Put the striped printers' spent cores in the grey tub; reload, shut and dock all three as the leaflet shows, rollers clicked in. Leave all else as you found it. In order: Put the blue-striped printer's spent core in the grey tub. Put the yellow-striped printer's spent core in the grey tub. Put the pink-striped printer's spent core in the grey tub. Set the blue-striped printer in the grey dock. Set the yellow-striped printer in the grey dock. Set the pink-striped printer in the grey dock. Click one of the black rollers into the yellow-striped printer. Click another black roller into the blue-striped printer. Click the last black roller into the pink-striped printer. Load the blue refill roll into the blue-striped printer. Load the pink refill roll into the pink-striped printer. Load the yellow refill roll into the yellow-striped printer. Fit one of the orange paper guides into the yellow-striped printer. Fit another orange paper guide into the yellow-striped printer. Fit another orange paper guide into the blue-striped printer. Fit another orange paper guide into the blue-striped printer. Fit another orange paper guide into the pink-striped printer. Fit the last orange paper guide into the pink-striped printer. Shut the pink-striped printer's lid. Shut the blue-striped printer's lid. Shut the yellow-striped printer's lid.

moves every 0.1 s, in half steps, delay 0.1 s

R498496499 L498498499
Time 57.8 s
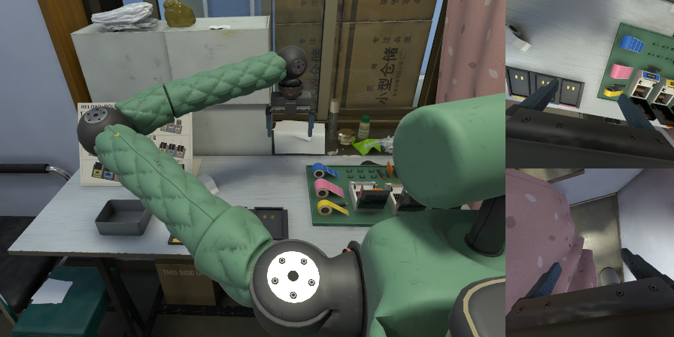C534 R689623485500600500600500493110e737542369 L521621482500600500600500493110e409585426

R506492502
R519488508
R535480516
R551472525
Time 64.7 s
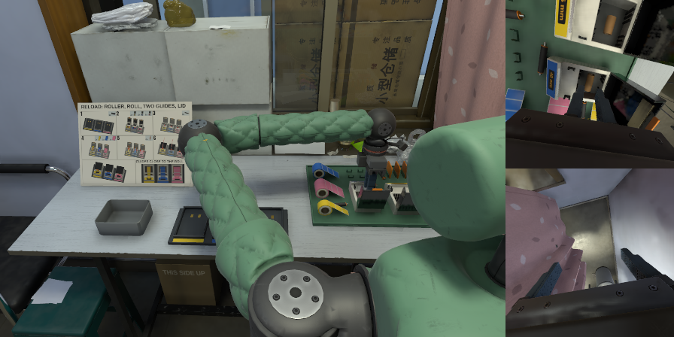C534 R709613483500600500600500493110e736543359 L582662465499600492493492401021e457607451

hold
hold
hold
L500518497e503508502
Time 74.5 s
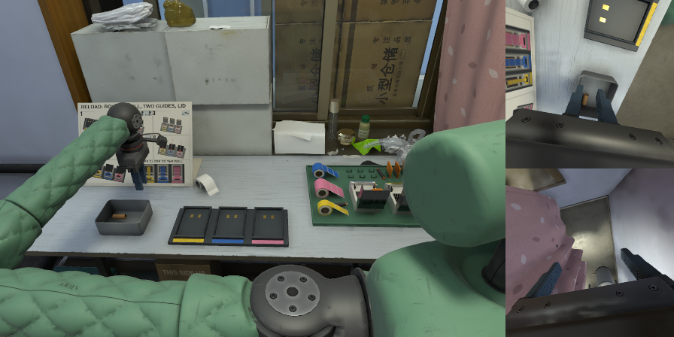C534 R709613483500600500600500493110e736544359 L412646459499600500493500400025e372613340

L624482499
L626490500498500499500
Re496502512 L629496499e516496581
L627496498498500499500
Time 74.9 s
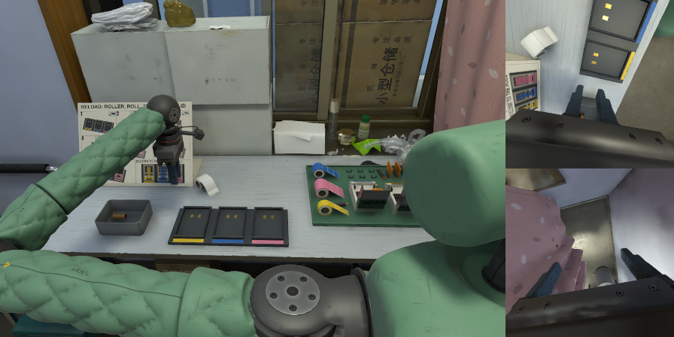C534 R709613483500600500600500493110e736544359 L439643459499600499494499400025e374613352

L624494499498500499500
L624498499
L627498498498500499500
L624498499e542494602
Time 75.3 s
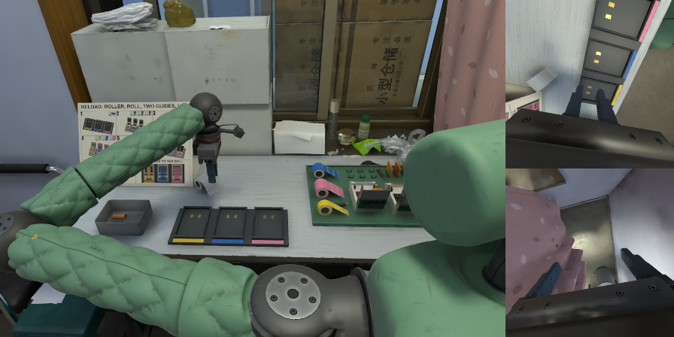C534 R709613483500600500600500493110e736544359 L467643459499600498494498400025e379613369

L623498500498500499500e547490603
L623496500
L624496499498500499497
L624496499498500499497
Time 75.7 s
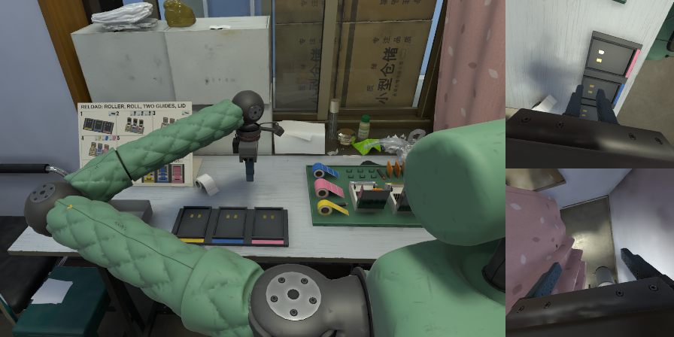C534 R709613483500600500600500493110e736544359 L494643459499600497494497400025e389611391

L623498497e573496604
L623498497e582490601
Re494504515 L624498499498500499500e589492602
L622498499e591500596
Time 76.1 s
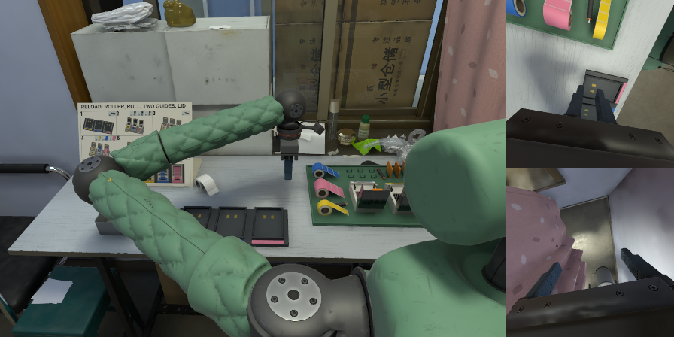C534 R709613483500600500600500493110e736544359 L521643459499600496494496400022e404609413

L623494500e603494594
L622500499e601500585
L622498499498500499500e607494580
L622498499
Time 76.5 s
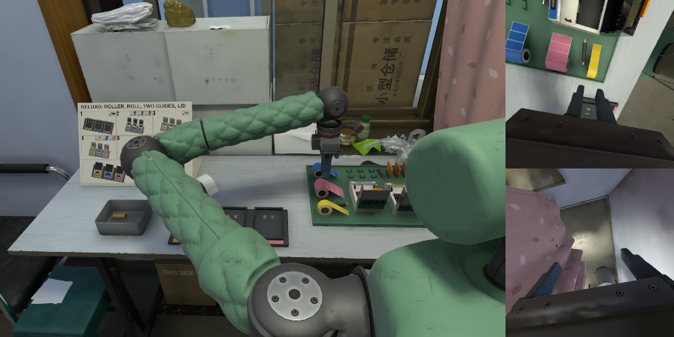C534 R709613483500600500600500493110e736544359 L549643459499600495494495400022e425608433

L620498498
L614506499
L609512500
L600520498e598508541
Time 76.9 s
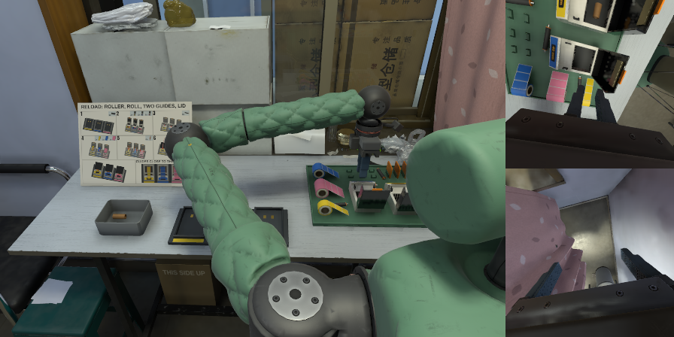C534 R709613483500600500600500493110e736544359 L579644459499600494494494400022e455607450

L590528498498500499500e587510533
L580536499
L574540499
L570544499
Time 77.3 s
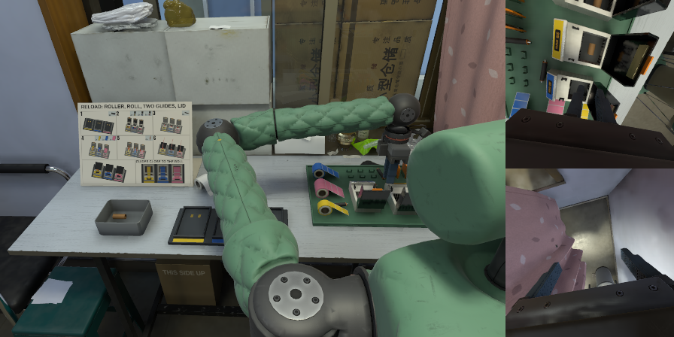C534 R709613483500600500600500493110e736544359 L598652459499600492494492400022e473610456

L564542500
L550532499
L536522499
L521514498
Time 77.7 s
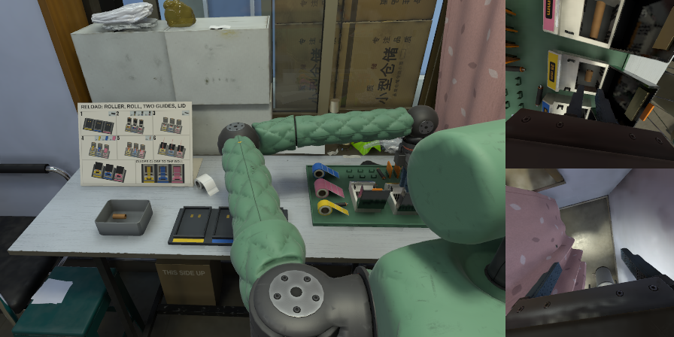C534 R709613483500600500600500493110e736544359 L609660460499600493494492400022e482613458

R497496498 L510506497
L501502498
L498500499
L498500499
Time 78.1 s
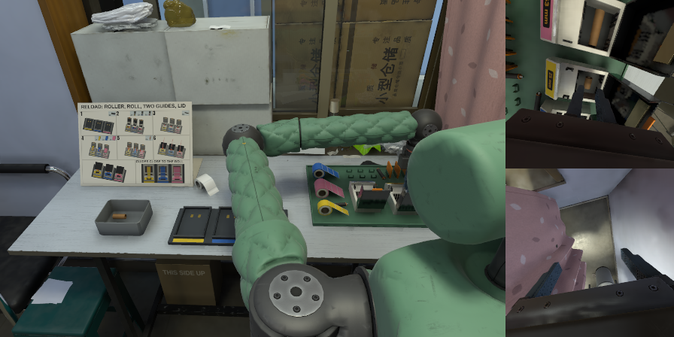C534 R709613483500600500600500493110e736544359 L611662459499600493494493400022e485615459

hold
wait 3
L497496498
L494498498
L494498498
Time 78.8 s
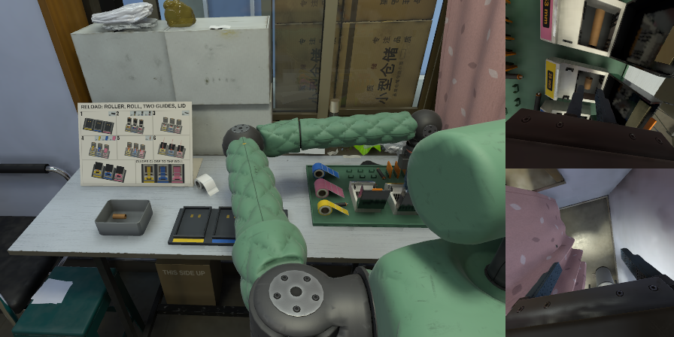C534 R709613483500600500600500493110e736544359 L611662459499600493494493400022e485615459

hold
hold
L497520500
L496542502e500526500
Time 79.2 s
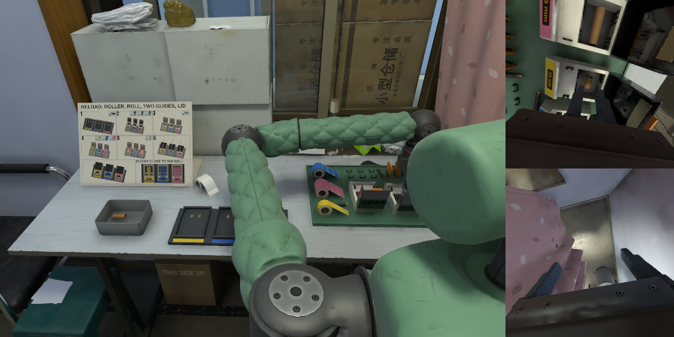C534 R709613483500600500600500493110e736544359 L610662459499600493494493400022e485615459

L496546499498500499500e503528500
L498540496
L498530496
L498520496
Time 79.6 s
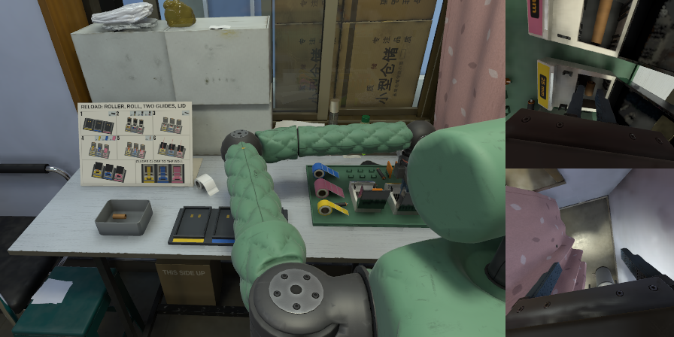C534 R709613483500600500600500493110e736544359 L610672460500600492494492401022e484620459

L500508497
hold
hold
L497496498500500500495
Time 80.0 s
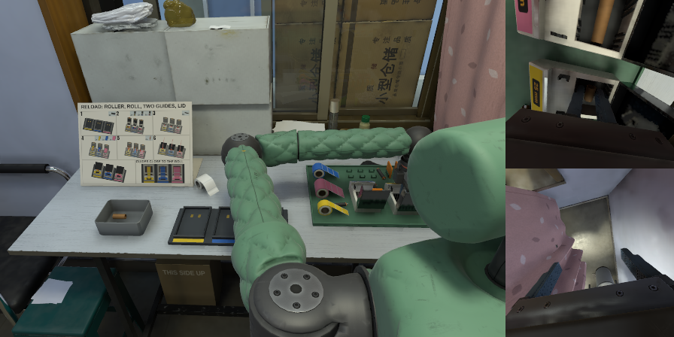C534 R709613483500600500600500493110e736544359 L610675459500600492494492401022e484622459

hold
hold
L498498499500500500495
hold
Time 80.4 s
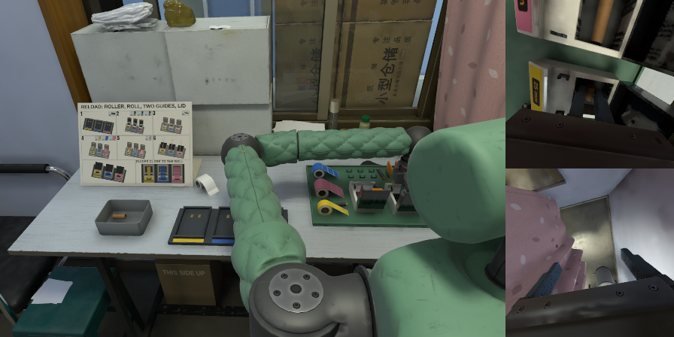C534 R709613483500600500600500493110e736544359 L610675459500600492494492401015e484622459

hold
hold
L498496499500500500495
hold
hold
L500498497
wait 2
L497484500
L497466500
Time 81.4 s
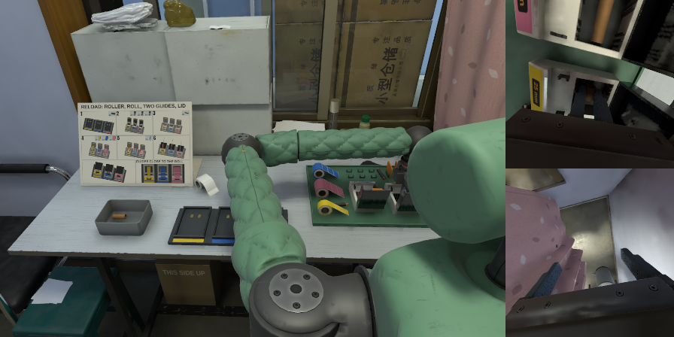C534 R709613483500600500600500493110e736544359 L610675459499600492494492401015e484622459

L499448502
L493438503
L469432502e480466498
L440436498
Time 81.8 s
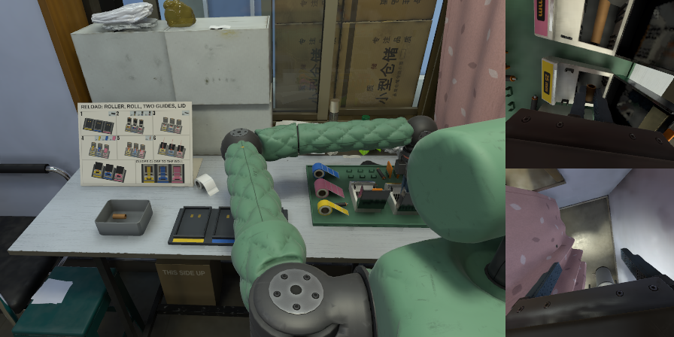C534 R709613483500600500600500493110e736544359 L610665460499600492494492401015e484617459

L415438498
L399442496502500501500
L391448498
L386458497500500500500e401484463
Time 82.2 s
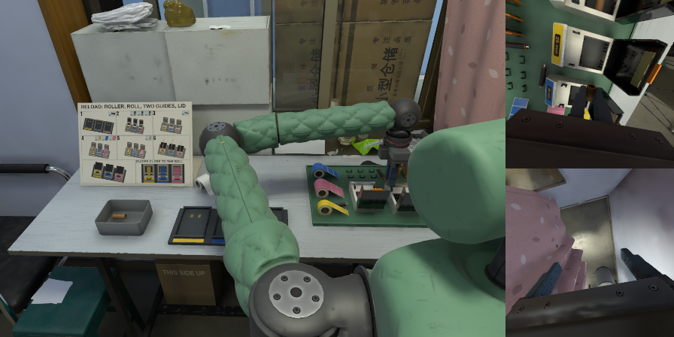C534 R709613483500600500600500493110e736544359 L592652460500600493494493400015e467610455

L381472498500500500500
L376482497
L375492496502500501500
L375496496e395506437
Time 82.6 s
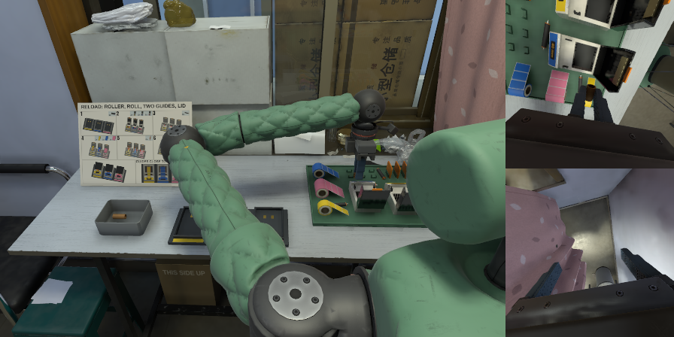C534 R709613483500600500600500493110e736544359 L567646460500600494494494400015e444608445

L379498497
L379498497
L379498497502500501500
L375498499e412508417
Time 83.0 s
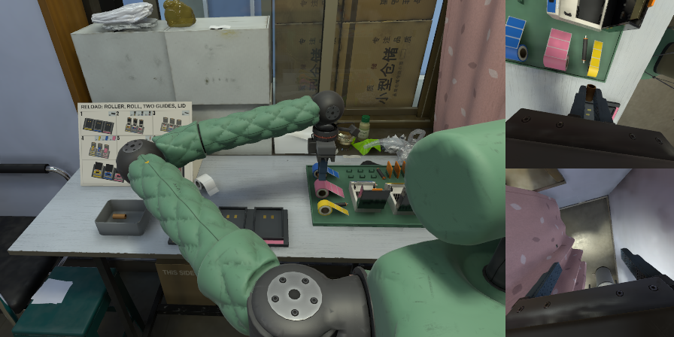C534 R709613483500600500600500493110e736544359 L540646460500600494494494400015e420610429

L374498497e417504413
L377496495500500500500
L376496497503500500500
L379500497
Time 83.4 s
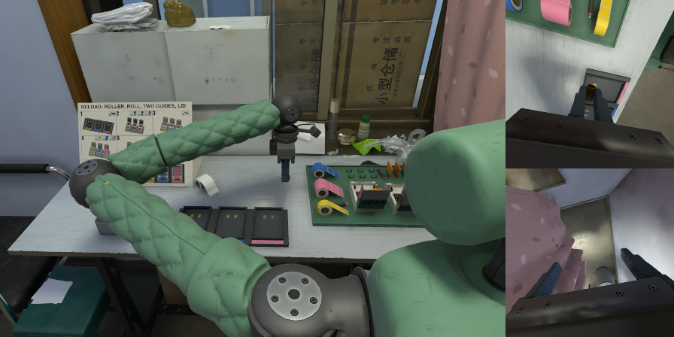C534 R709613483500600500600500493110e736544359 L513645459500600495494495400015e400611408

L375498496
L376498497e450502409
L378498498502500501500e457496412
L379498497
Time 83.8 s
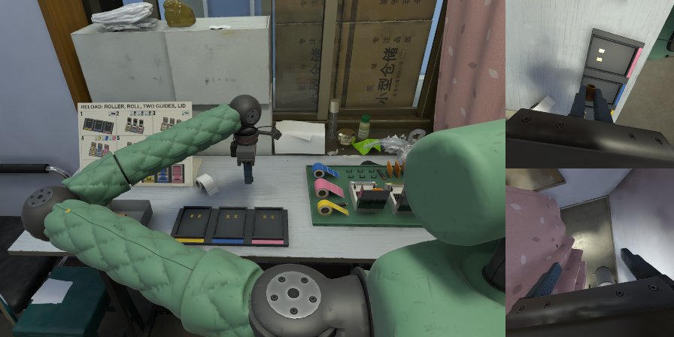C534 R709613483500600500600500493110e736544359 L486646459500600496494496400015e386612386

L379498497
L378498498502500501500
L379496497
L379498497502500501500
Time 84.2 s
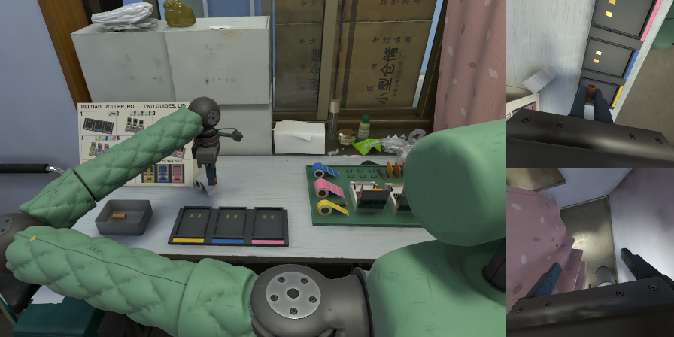C534 R709613483500600500600500493110e736544359 L459646459500600497494497400015e378613366

L382502496
L389506496502500501500
L398512498
L406518496502500501500
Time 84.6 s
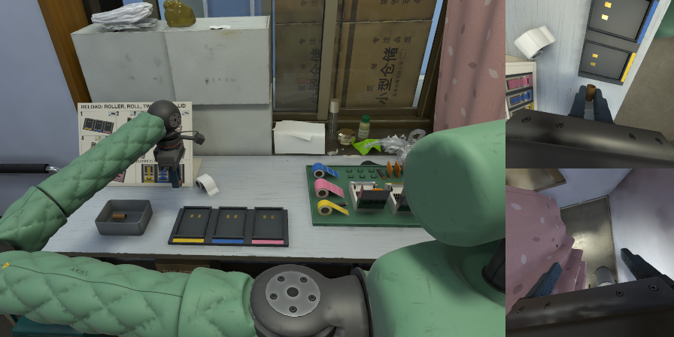C534 R709613483500600500600500493110e736544359 L433647458500600498493498400015e374613350

L412524496
L421526497502500501500
L427528499503500500500
L432528498
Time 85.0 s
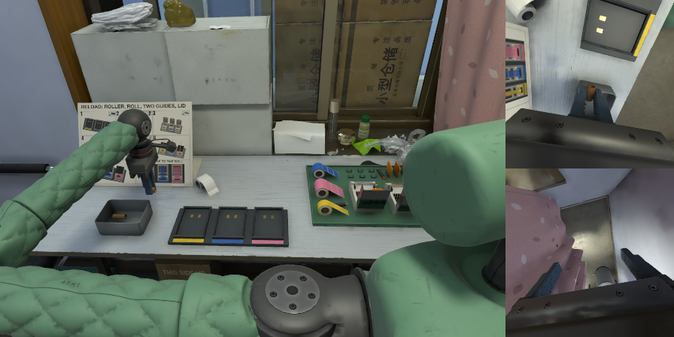C534 R709613483500600500600500493110e736544359 L411653458500600499493499400015e372613338

L445522497502500501500
L461516496
L480508498
L491500499
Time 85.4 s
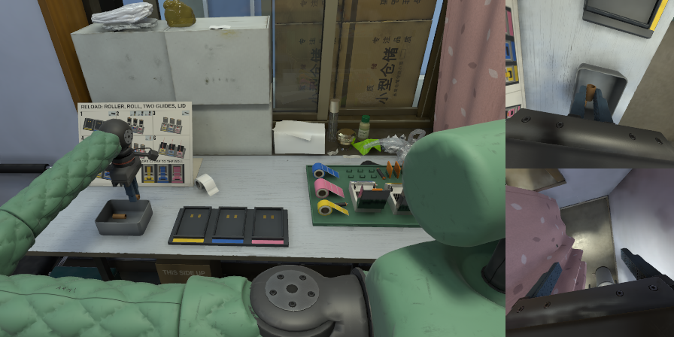C534 R709613483500600500600500493110e736544359 L400658458500600500493500400015e372613335

L498500499
L501500498
L502500497
hold
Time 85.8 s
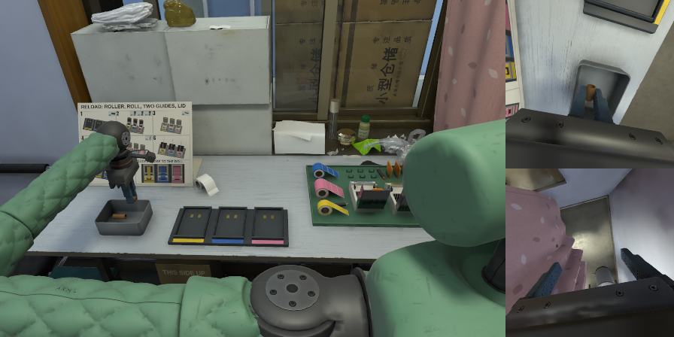C534 R709613483500600500600500493110e736544359 L399659458500600500493500400015e372613335

hold
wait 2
L503496500
L506496499
hold
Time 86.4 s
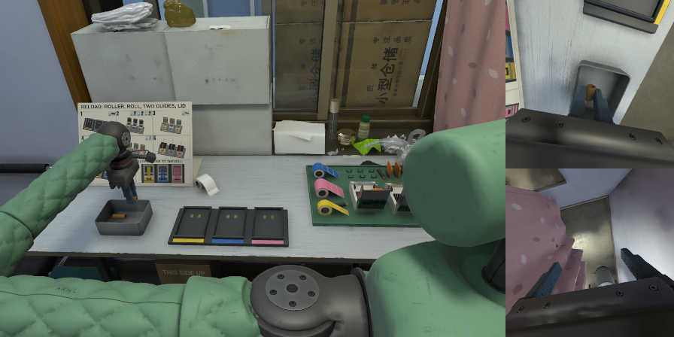C534 R709613483500600500600500493110e736544359 L399660458500600500493500400015e372613335

hold
hold
L502518497
L502538497502502501500
L502550497
